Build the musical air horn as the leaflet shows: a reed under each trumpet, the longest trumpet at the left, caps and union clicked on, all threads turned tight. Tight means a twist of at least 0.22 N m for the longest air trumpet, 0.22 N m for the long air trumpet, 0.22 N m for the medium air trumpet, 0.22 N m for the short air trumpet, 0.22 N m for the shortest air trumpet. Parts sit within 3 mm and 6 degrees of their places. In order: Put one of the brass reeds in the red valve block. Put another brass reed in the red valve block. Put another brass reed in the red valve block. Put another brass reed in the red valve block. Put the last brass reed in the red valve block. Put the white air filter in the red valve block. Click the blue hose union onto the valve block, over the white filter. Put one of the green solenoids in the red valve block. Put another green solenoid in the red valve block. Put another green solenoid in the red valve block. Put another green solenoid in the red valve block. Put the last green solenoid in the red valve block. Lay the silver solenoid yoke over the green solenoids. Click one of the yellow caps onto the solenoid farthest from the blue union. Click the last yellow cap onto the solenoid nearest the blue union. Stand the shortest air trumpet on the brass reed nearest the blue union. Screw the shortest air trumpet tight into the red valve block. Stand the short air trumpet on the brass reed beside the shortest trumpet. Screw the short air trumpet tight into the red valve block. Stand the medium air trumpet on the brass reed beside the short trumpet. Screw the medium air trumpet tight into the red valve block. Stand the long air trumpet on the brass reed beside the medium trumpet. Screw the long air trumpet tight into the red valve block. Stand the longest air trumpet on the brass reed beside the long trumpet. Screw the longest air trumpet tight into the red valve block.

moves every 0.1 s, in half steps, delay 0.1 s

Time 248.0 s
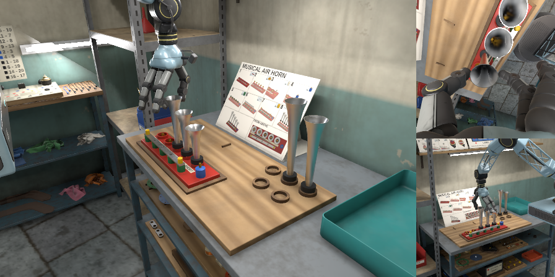C525 R471571492500600500458500409061t500456676i530614665m500540678r470614665e395425451

R502500498502402500500t500503500i500509493r500509493
R502500500500402500500i500507494r500506495
R502500500500402500500r500504497
R500498502500400502500i500502498
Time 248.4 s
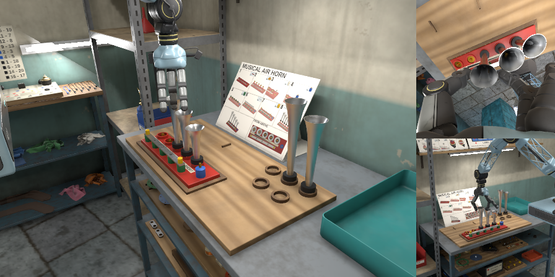C525 R471572492500600500529500404058t500458676i530623658m500540678r470623658e405420445

R502498500500398502500
R502498500500398500500e540486477
R502500502502398500500i500501500
R500500502502396502500
